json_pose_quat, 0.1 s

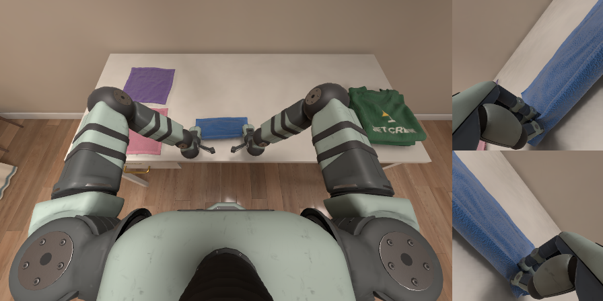R 520 -93 828, 25 3 -97, 97 5 26, 0, tips 14 30 104, 18 42 106, 3 41 106, -11 38 102. L 507 134 830, 24 2 -97, -97 -5 -24, 0, tips 13 -31 104, 19 -43 106, 3 -41 106, -11 -38 102. Base. Head 0 66. Camera 115 0 1545, 40 0 -91, 0 -100 0
{"right": {"position": [0.520, -0.093, 0.828], "rotation": [0.084, 0.683, 0.719, 0.098], "gripper": 0.000, "thumb": [0.014, 0.030, 0.104], "index": [0.018, 0.042, 0.106], "middle": [0.003, 0.041, 0.106], "ring": [-0.011, 0.038, 0.102]}, "left": {"position": [0.507, 0.134, 0.830], "rotation": [0.093, -0.719, 0.684, -0.081], "gripper": 0.000, "thumb": [0.013, -0.031, 0.104], "index": [0.019, -0.043, 0.106], "middle": [0.003, -0.041, 0.106], "ring": [-0.011, -0.038, 0.102]}, "base": [0.000, 0.000, 0.000], "head": [-0.001, 1.150]}

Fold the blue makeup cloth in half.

{"right": {"position": [0.508, -0.093, 0.819], "rotation": [0.084, 0.683, 0.719, 0.097], "thumb": [0.017, 0.063, 0.086], "index": [0.015, 0.020, 0.094], "middle": [0.005, 0.030, 0.100]}, "left": {"position": [0.494, 0.134, 0.820], "thumb": [0.017, -0.062, 0.088], "index": [0.015, -0.021, 0.094], "middle": [0.004, -0.030, 0.099]}}
